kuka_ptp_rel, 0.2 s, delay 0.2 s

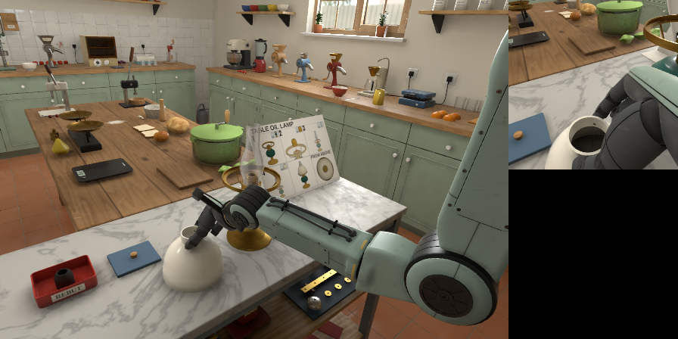R joints -17 -4 95 -20 -44 77, 604 147 117, 38 47 -80, 78 -63 0, 32, tips 19 21 149, 20 90 150, 8 53 80, -13 49 71. Torso joints 795. Camera -26 415 614, 74 -53 -41, -56 -82 4

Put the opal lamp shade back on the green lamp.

PTP_REL {A1 -0.01, A2 -0.18, A3 4.64, A4 1.33, A5 -4.22, A6 -1.94}
GRIP(16.7)
SET_middle({middle_x 0.0, middle_y 1.0, middle_z -1.0})
SET_ring({ring_x 0.0, ring_y 0.8, ring_z -1.5})
